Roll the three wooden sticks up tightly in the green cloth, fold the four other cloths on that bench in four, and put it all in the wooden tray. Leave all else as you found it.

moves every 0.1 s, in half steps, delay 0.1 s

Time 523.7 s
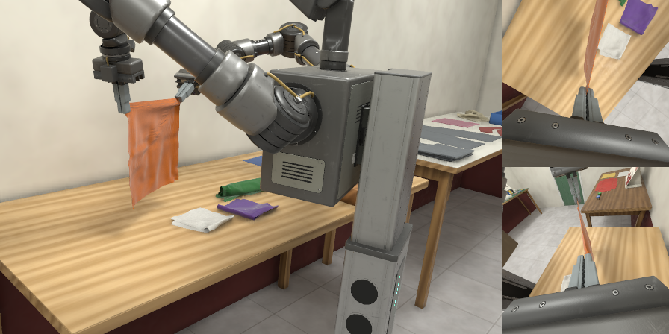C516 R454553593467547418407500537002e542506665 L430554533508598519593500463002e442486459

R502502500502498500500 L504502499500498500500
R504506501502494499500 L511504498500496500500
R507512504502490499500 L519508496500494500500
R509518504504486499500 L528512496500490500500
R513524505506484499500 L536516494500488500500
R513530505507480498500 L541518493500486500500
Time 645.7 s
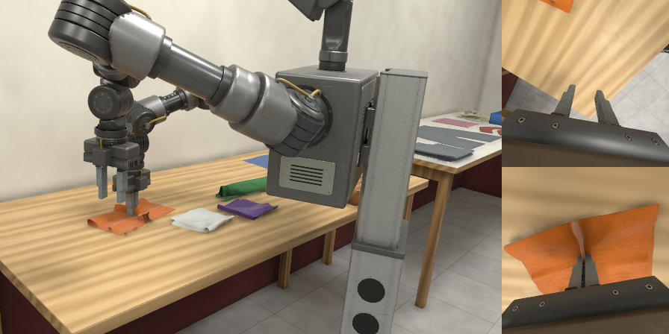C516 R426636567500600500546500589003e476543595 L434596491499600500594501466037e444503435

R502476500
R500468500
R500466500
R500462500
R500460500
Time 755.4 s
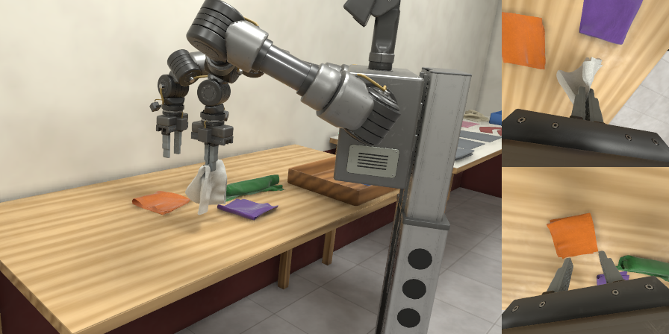C516 R448600605500600500542500591049e509520623 L483595560500600500585500448003e487500502

L513468472e515470473
L513468472
L511468472
L511470474
L510470476
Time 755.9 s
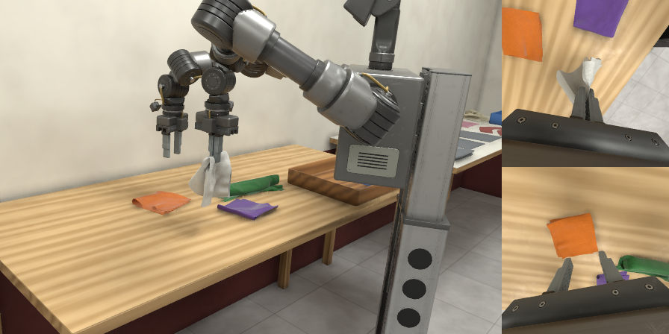C516 R449600605500600500542500591049e509520623 L486587554500600500585500447003e490494496

L509474480
L508480483
L507486487
L504490493
L501494496
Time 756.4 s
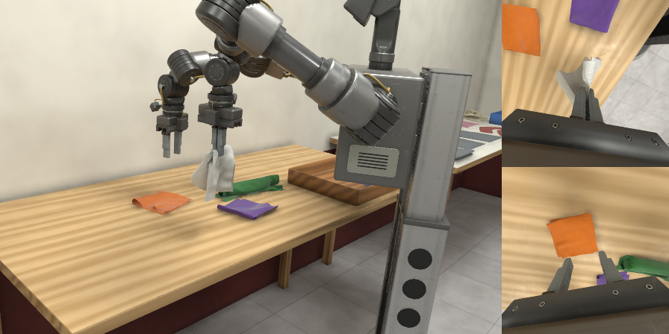C516 R449600605500600500542500591049e509520623 L488581549500600500585500448003e493491490

hold
hold
hold
hold
hold
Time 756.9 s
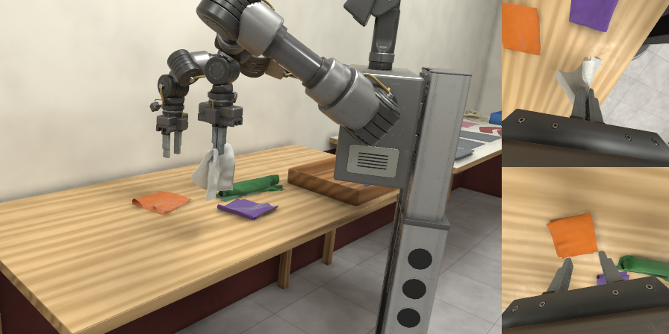C516 R448600605500600500542500591049e509520623 L488581548500600500585500447003e493490490

hold
hold
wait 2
R500506500
R500514502
R501526504498500501500
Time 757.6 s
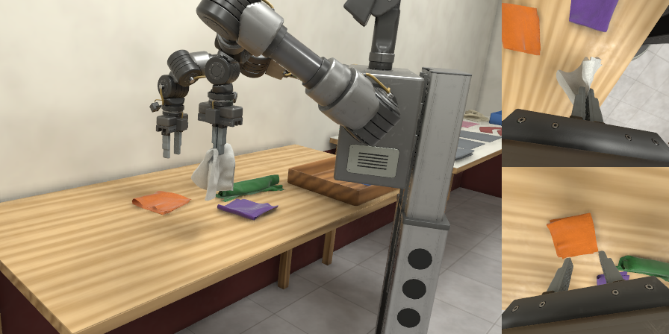C516 R448601605500600500542500591049e509520623 L488581548500600500585500447003e493490490

R501538506498502501497
R500550510496502501500
R500558510496502501500
R500560510495502503500
R500562508495502503497
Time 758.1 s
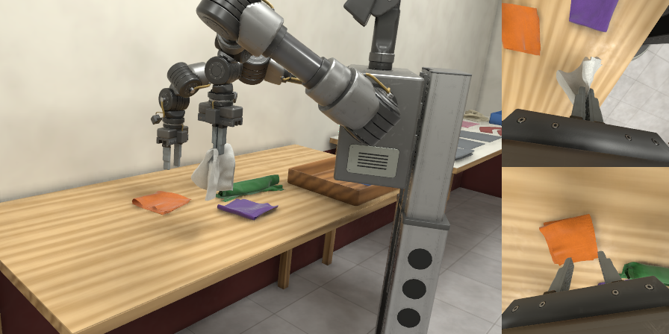C516 R448612607499600497543503590046e508526628 L488581548500600500585500447003e493490490

R500562510
R500560510498500501500
R500554508497500503500
R501552506
R501542502
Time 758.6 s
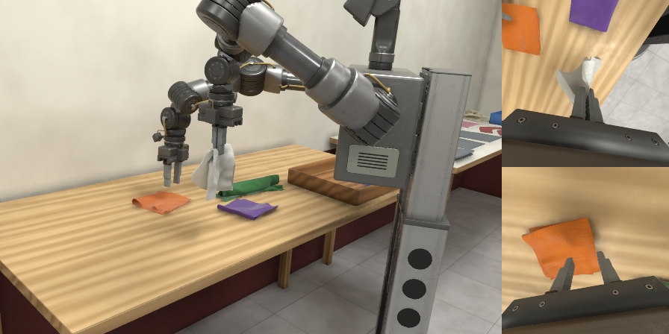C516 R448628610497600494543507590043e507538634 L488581548500600500585500447003e493490490

R502534500
R500522500
R500514500
R500508500
hold
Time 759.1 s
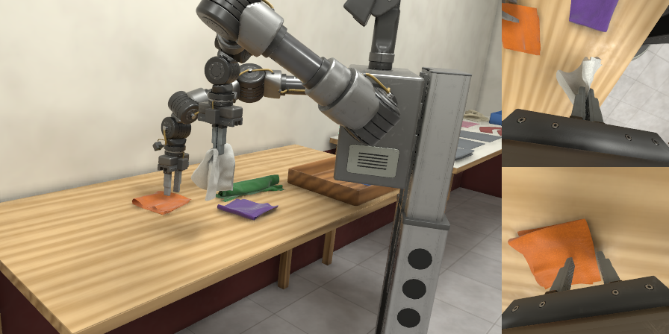C516 R448634610497600494543507590043e507542633 L488581548500600500585500447003e493490490

R500504500
R500508500
R500512500
R500512500
R500510500
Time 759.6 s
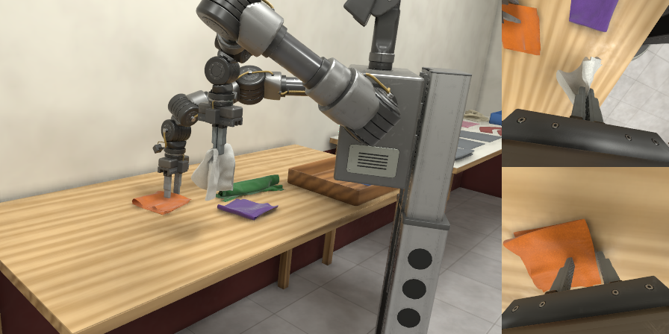C516 R448636610497600494543507590043e507544632 L488581548500600500585500447003e493490490

R500510500
R500508500
R500506500
R500508500
R500508500498500500500
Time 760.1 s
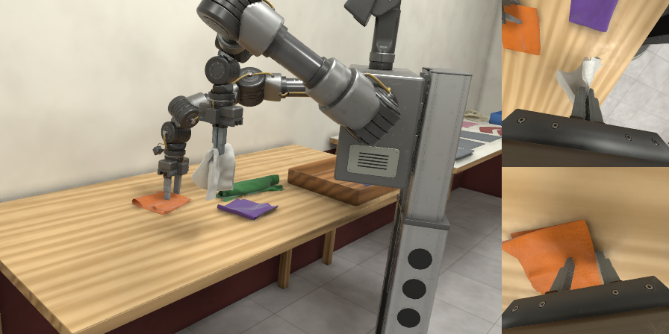C516 R448637610497600494543507590043e507545632 L488581548500600500585500447003e493490490

hold
hold
R500508500500500500494
hold
hold
hold
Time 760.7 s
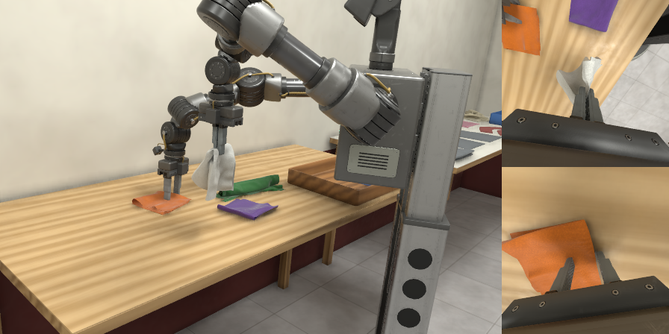C516 R448637610497600495543506590041e506545631 L488581548500600500585500447003e493490490

R498508493498500501493
R496508493
R495508488498500501493
R495508486
R495508486498500500494
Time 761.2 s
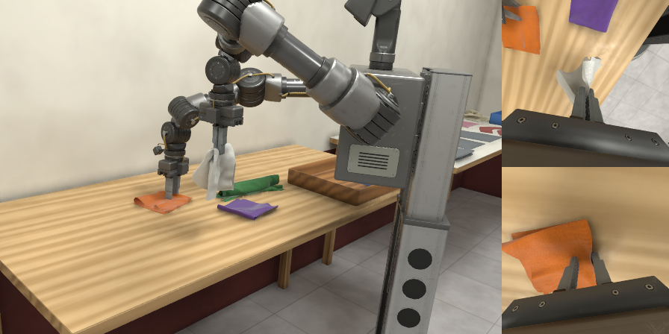C516 R448638610497600495544506590026e507545630 L489581548500600500585500447003e493490490

hold
R496508491498500500493
R498508493
R498508493498500500494
R498508491
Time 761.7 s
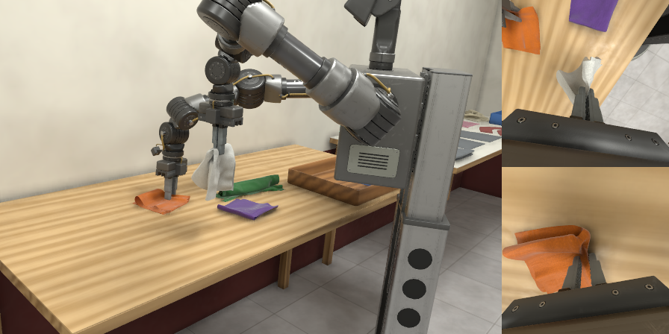C516 R447638608497600494544507590016e506546628 L488581548500600500585500448003e493490490

R498508493500500500496
R498508491
R499508494
R499508494500500500495
R499508494
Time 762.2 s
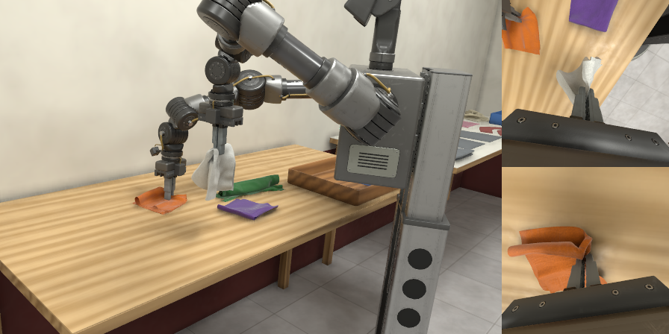C516 R447637606497600494544507590005e507547626 L488581548500600500585500447003e493490490

R499508496
R499508496
R499504498
R500502498
R500500498
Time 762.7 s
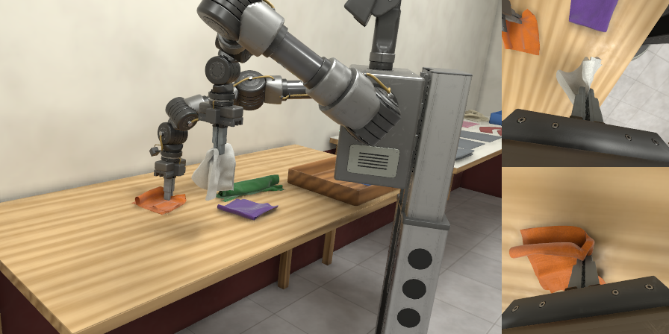C516 R446637606496600494544507590003e507547625 L488581548500600500585500447003e493490490

R500498498
R500496500
R500496500
hold
hold
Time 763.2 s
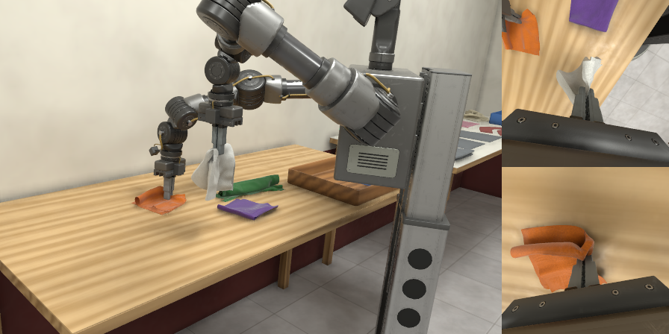C516 R446637605496600494544507590003e507546625 L488581548500600500585500447003e493490490

R500498500
R500494500500500498500
R500486498
R501480496502500499500
R499474496
R499470496504500499500
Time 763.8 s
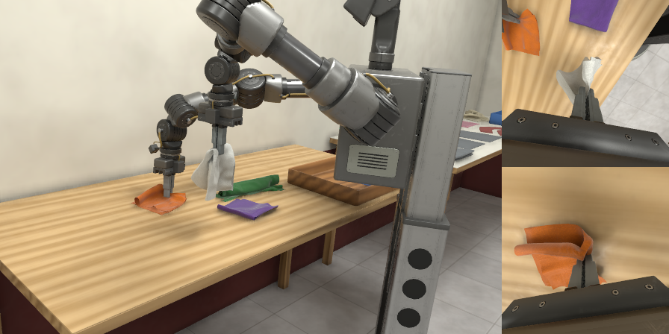C516 R446634605497600494544506590003e506545624 L488581548500600500585500447003e493490490

R499466498
R499468496505500497500
R499468496
R497468495
R499470498502500499500
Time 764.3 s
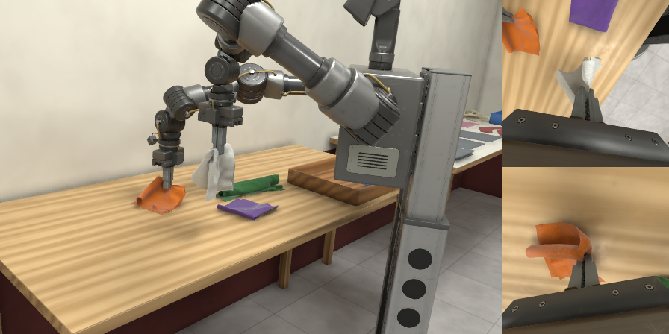C516 R445626604499600498544503590003e507539619 L488581548500600500585500447003e493490490

R500474498
R499476498502500499500
R499482498502500499500
R500490498
R500494498
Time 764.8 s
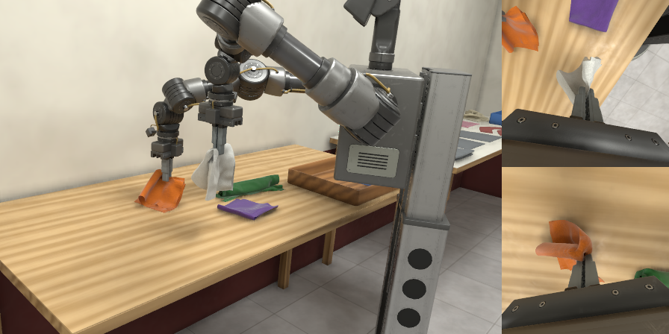C516 R445620603500600499544501590003e507537616 L488581548500600500585500447003e493490490

R500496500
hold
hold
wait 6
R500496500 L500500502500498500500
R500490500 L499500504500494500500
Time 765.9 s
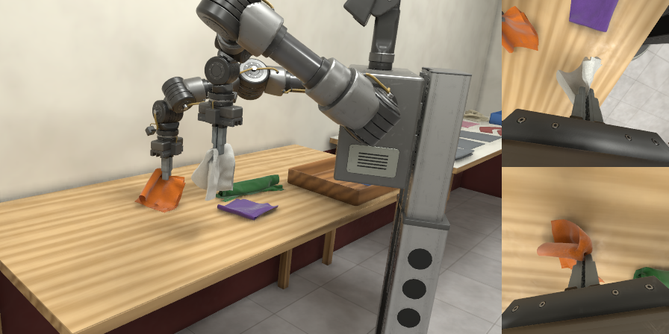C516 R445619603500600499544501590003e507537615 L488581548500600500585500447003e493490490

R500480500 L496500507500490500500
R502472500 L493500511500486500500
R502464500 L490500514500480500500
R502460500 L490500516500476500500
R500458500 L489500518500476500500
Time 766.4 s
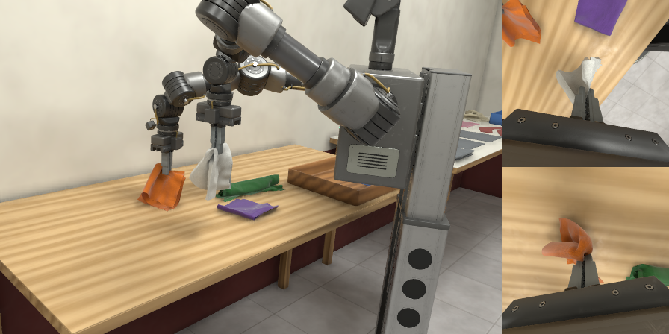C516 R445614603500600499544501590003e507533616 L487581550500600500590500456003e492491492

R502458500 L489500518500476500500
R502458500502502500500 L488500516500478500500
R503460503500506500500 L488498516500478500500
R503458505500510500500e505468503 L489498518500476500500
R504458507500514498500e506462508 L489500518500476502500
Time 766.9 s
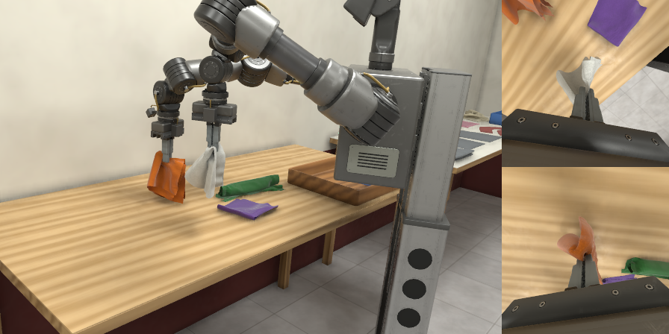C516 R445604603500600500546500589003e508526616 L484581554500600500597500476003e491492496

R506460508500518498500e506466508 L489500518500476502500
R506464508500520500500e504478509 L490500516500476500500
R506468508500520500500e504480509 L490498516500476500500
R506470510500520500500e505474514 L488500516500478500500
R506474510500520500500e505476514 L487500518500478500500
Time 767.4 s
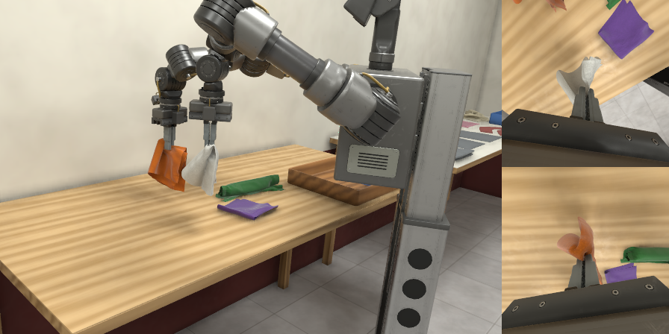C516 R446594605500600500559500581003e510519618 L481581559500600500600500497003e490493500

R506476508500522500500e505480512 L489500518500476500500
R508478508500522500500e505480512 L489500518500476500500
R508478508500522500500e505478514 L490500516500476500500
R506478510500520500500e505480512 L488498516502476500500
R506480508500520500500 L490500516502476500500
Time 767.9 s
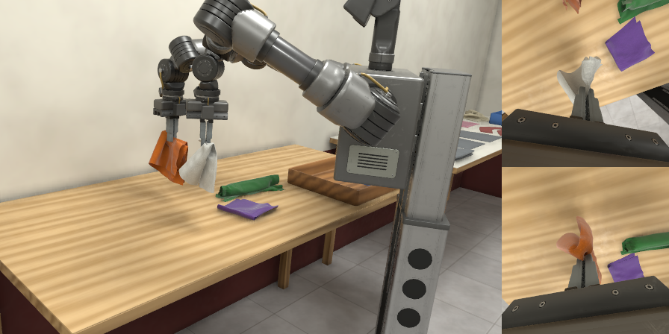C516 R448588607500600500573500569003e511513622 L478581563500600500599500517003e490495505

R508482508500520498500 L490500516500478500500
R506480508500522498500 L490500516500478500500e503498523
R506480508500520500500e506482510 L490500516500478500500e505494522
R506482508500518500500e506478516 L490500514500480502500e508492518
R506484508500514500500 L493500513500484502500e506492516
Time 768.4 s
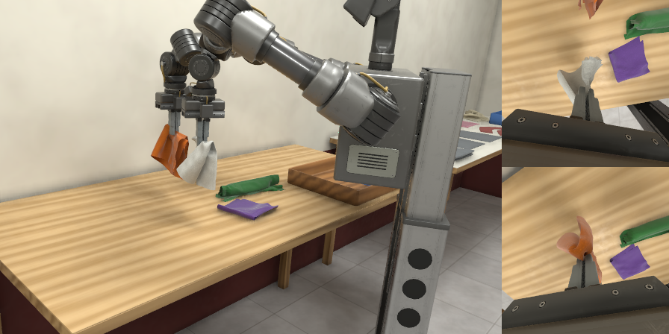C516 R449583609500600500584500555003e512509623 L475581567500600500593500537003e490495509

R503488505500512500500 L494498509500486500500e505494514
R501492502500508500500 L495498505500490500500e504496507
R502496500500504500500 L497500503500494500500e503498505
R502498500500502500500
hold
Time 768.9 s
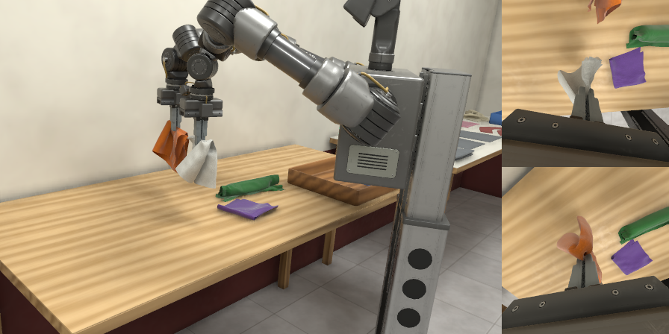C516 R450580610500600500588500547003e513507625 L474581569500600500588500547003e491494512

hold
hold
hold
hold
hold
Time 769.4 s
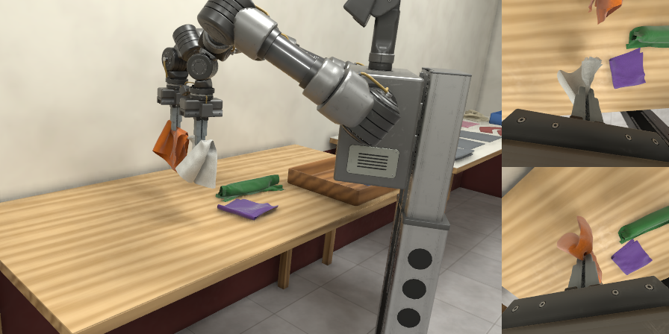C516 R450580611500600500589500546003e513507625 L474581569500600500588500547003e491494512

hold
hold
B500500498
B499500493
B499500485
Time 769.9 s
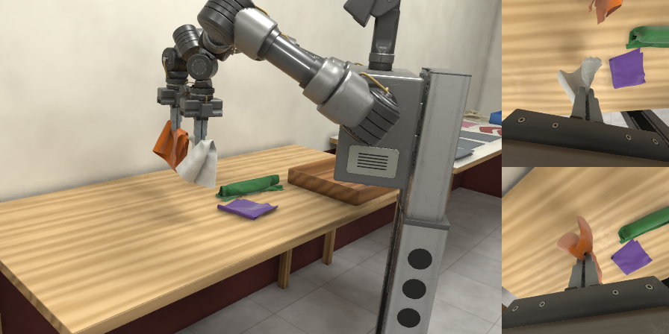C516 R450580611500600500589500546003e513507625 L474581569500600500589500546003e491494512

B498500476
R501498504 L501498504 B497500468
B496500461
B496500454
R502500500 B495500447
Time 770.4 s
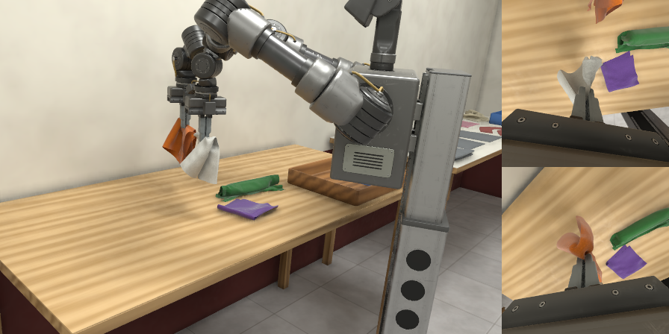C516 R459580628500600500593500536003e524507636 L477581584500600500593500536003e487494527

R502500500 L501500502 B495500440
R503500503 B494500434
B494500430
B493500426
B493501423
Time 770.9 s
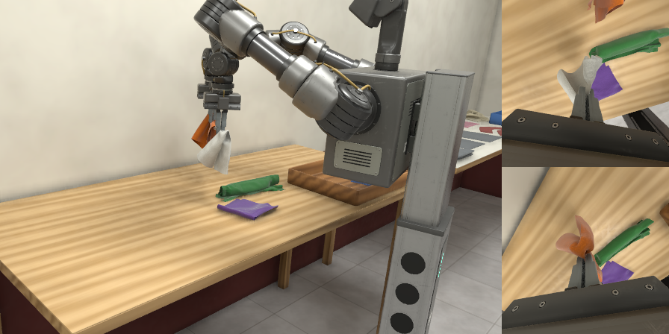C516 R479580657500600500599500515003e543507650 L488581610500600500599500515003e486494550

B492501419
R502498500 B493501419
B493501417
B493501417
B492501418
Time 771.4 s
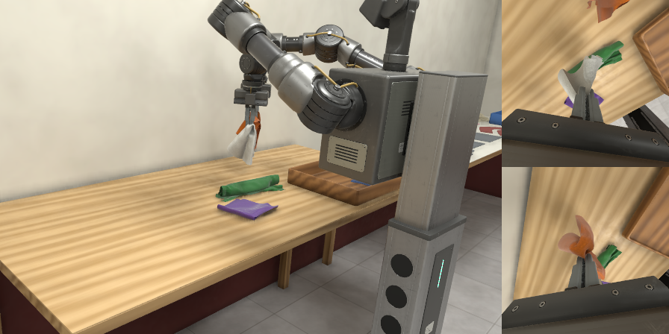C516 R518580688500600500599500485002e576507663 L512581641500600500599500485003e492494585

B492501421
B493501423
B494501426
B494501430
B494500435
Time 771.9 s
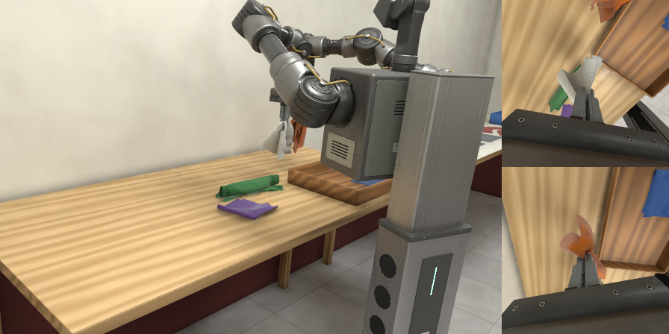C516 R563580706500600500590500456002e612507665 L543581663500600500590500457003e508494615

B495500441
B495500447
R496500499 B496500453
R496500499 L498500500 B496500461
B497500469
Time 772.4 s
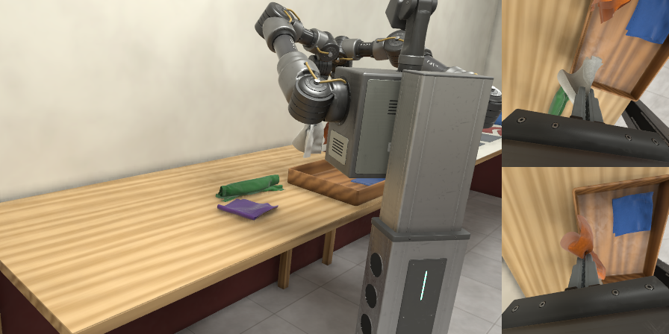C516 R598580711500600500578500438002e637507660 L570581673500600500579500438003e524494634

L496500499 B498500476
B499500484
R496500499 L496500499
hold
hold
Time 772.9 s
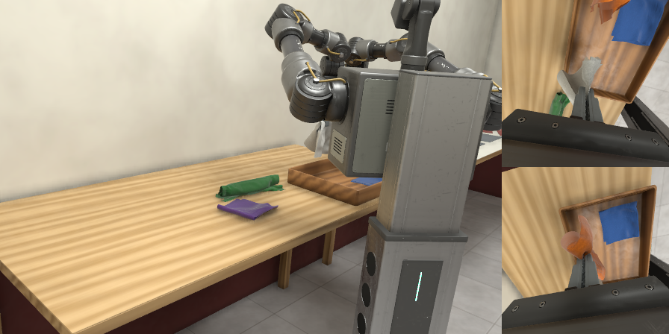C516 R611580711500600500573500432002e645507656 L580581675500600500573500432003e531494639

hold
hold
hold
hold
hold
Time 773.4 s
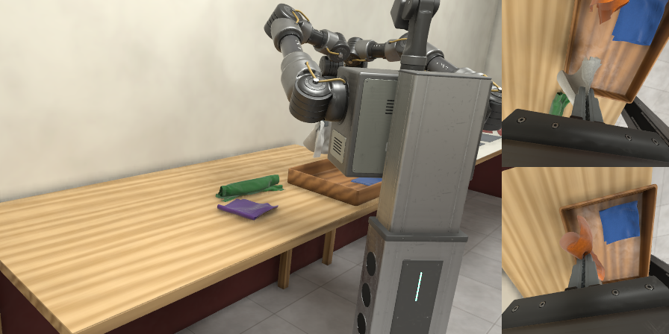C516 R610580711500600500573500432002e644507656 L579581675500600500574500432003e531494639

hold
hold
hold
hold
hold
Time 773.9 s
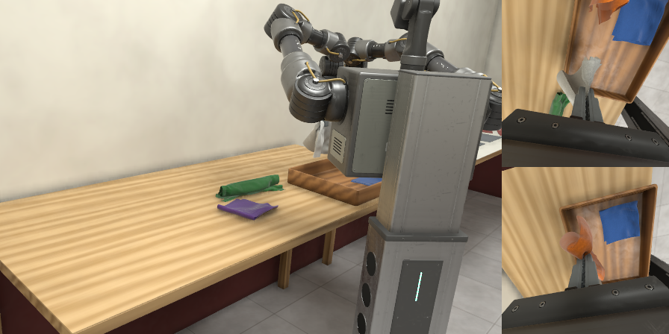C516 R610580711500600500573500432002e644507656 L579581675500600500574500432003e531494639

hold
hold
hold
hold
hold
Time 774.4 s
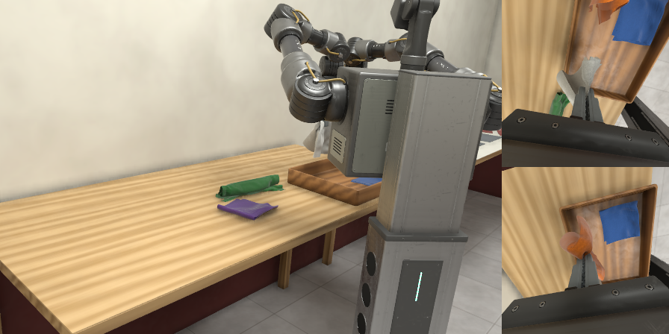C516 R610580711500600500573500432002e644507656 L579581675500600500574500432003e531494639

hold
R500504500 L500504500
R500510500 L500510500
R502520500 L500518500
R502528500 L502526500
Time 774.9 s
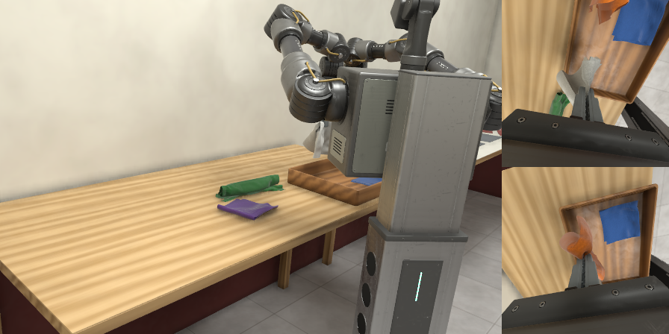C516 R610581711500600500573500432002e645507657 L579582675500600500574500432003e531494640

R502534500 L501536502500502500500
R502540500500502500500 L503540503
R504542501 L504542501
R504544501 L504542501
R504542499501500502500 L504542499
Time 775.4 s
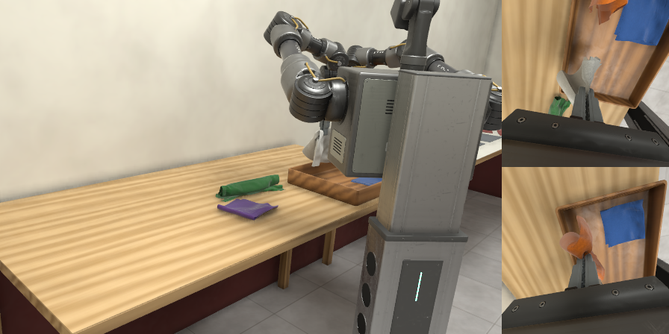C516 R611591711500600500573500431002e648513660 L580592675500600500573500432003e531501643

R505542495503500503500 L505542497502500500500
R508540494503500503500 L506540493
R510540492503500505500 L509538490503502503500e512518509
R514536487505500505500 L514536487503502503500e518514509
R519532482506500508500 L518532484503500503500
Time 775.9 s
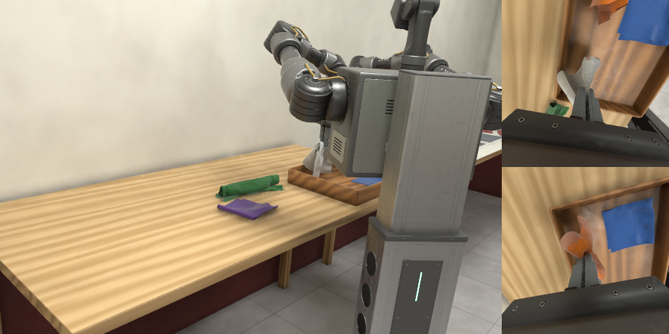C516 R612601710498600502573503432002e655517663 L581601674499600501573502431003e532507646

R522526479506500508500 L522528479505500505500
R524526477506500508500 L524524477505500505500
R525522475506500508500 L527522476505500505500
R525520475506500508500 L525520475503500503500
R525516473506500508500 L527516474503500503500
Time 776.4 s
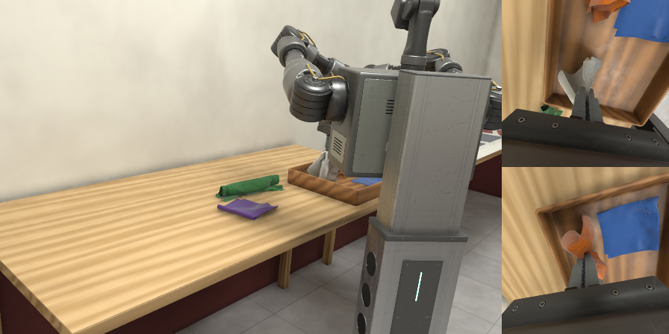C516 R618608705492599508572511432002e672519666 L586608669495600505573507432003e539510648

R527514474505500505500 L527514474503500503500
R529510472505500505500 L529512472503500503500
R529510472503500505500 L529510472503500503500
R527510474503500505500 L527508474
R525508475503500505500 L525508475501500504500
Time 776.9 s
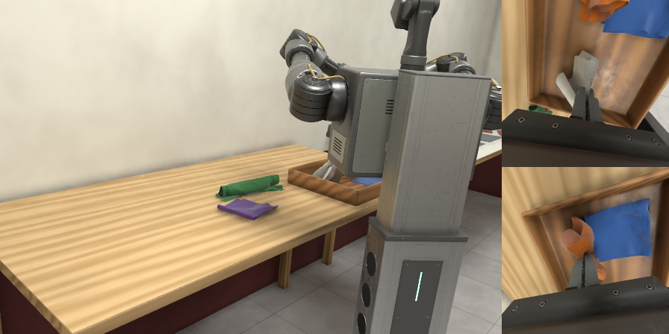C516 R624612698487598513572518433002e686521666 L593612663492599508573511432003e546512649

R521506480503500503500 L519508480
R516506483503500503500e522496495 L516506483501502502500
R511504488e517496496 L511502488
R506502493 L506500493502500500500
hold
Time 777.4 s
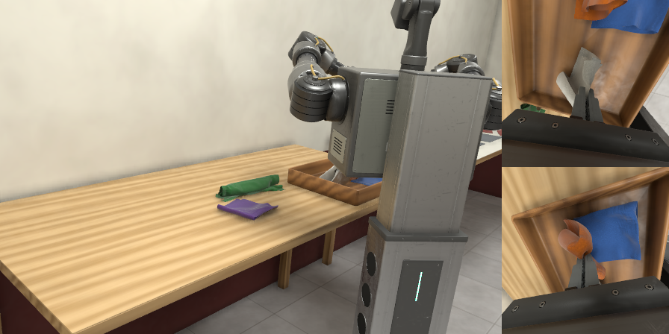C516 R629613693484597515571522433002e694521665 L598614658490599509572513432003e553513649

hold
L500500500
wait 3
R502500499 L500502498
R505504497502500500500 L503504497
R508508492 L508510492
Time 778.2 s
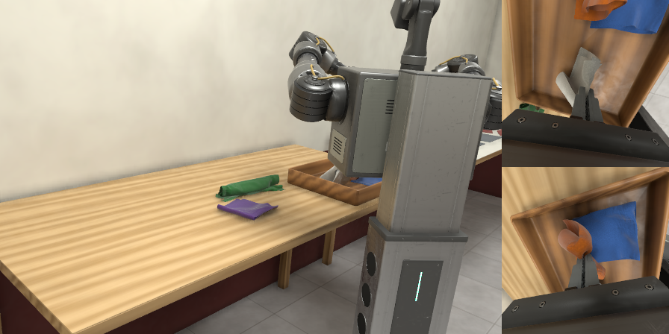C516 R630614693484597515571522433002e695522665 L599614658490599510572514432003e554513649

R511512488501500502500 L511514490501500502500
R514516487503502505500 L514518487
R516518485 L516518485e527508498
R516520485503500503500 L516520483502500500500
R516520483503498503500 L516520485
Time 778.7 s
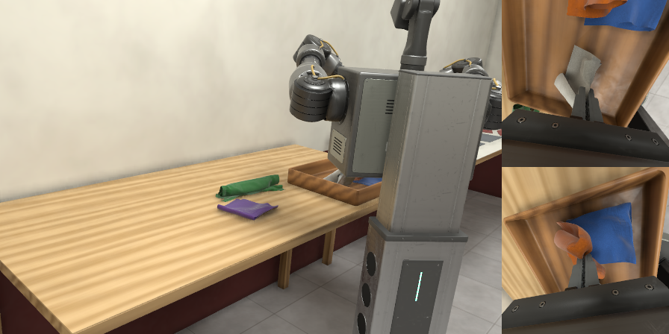C516 R633617691482597517570525433002e699524665 L601617655489599510572515432003e558516650

R514520483503500503500 L516522483501500502500
R516520485503500503500 L516522485503500503500
R516522485503500503500 L516522485
R516522485503500505500 L514522485501500502500
R514522485 L514522485501500502500
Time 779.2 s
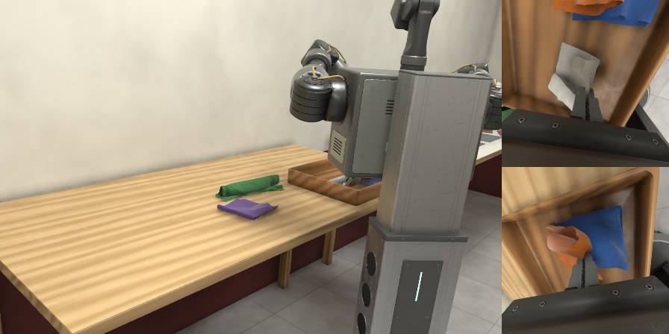C516 R637622687479596520570529434002e705529663 L605623651487598512572517433003e565520650

R514522487503500503500 L514522487
R514522487503500503500 L514522485502502500500
R514522487503500503500 L514522485501500502500
R514520487 L514520487501500502500
R512518486501500502500 L513518489
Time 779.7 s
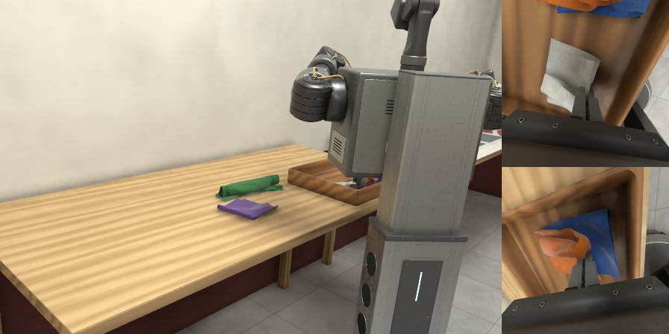C516 R641628683476595522569533435002e712535662 L609629647485598513571520433003e573526649

R511516490501500502500e514508495 L511516490502500500500
R508512492 L508514492e510520500
R505508495 L503508495e501520502
R501506496 L503506497e495524505
hold
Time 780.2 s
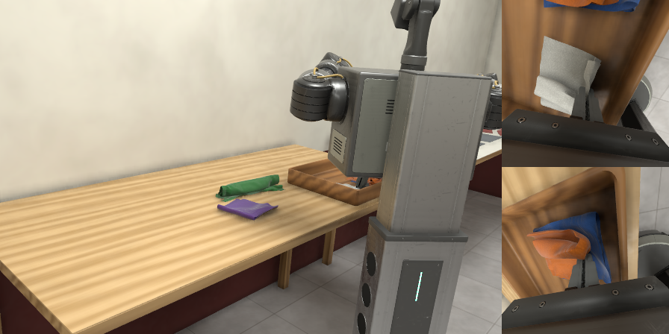C516 R643632681475594523568534435002e714536661 L612632646485598514571521433003e575529649

R500500500
hold
hold
hold
R498500500500500500516 L498500500500500500515
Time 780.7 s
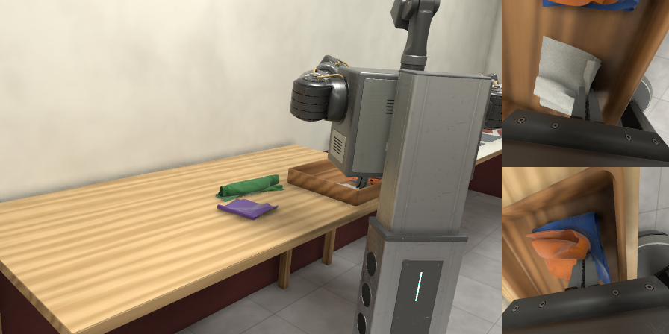C516 R643632681475594523568534435002e714536661 L612633646485598514571521433003e574531649

R498498501 L498498501
hold
hold
R498496500 L500496500
R500490500 L500490500
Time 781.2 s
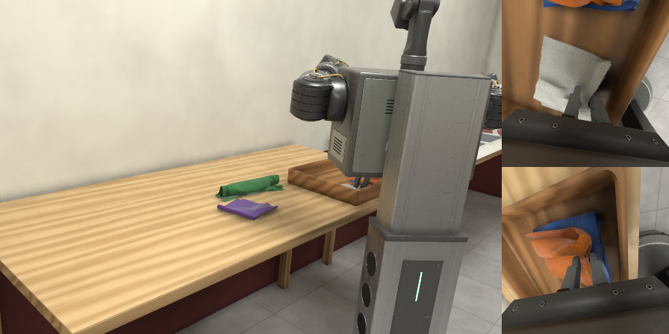C516 R643632681475594523568534435018e714536661 L611633646485598514571521433018e574531649

R500484498 L500484498
R502478499 L501480496
R500478498 L500480498
R500480500499500498500 L500480500498500500500
R500476500495500495500 L500472500497500497500
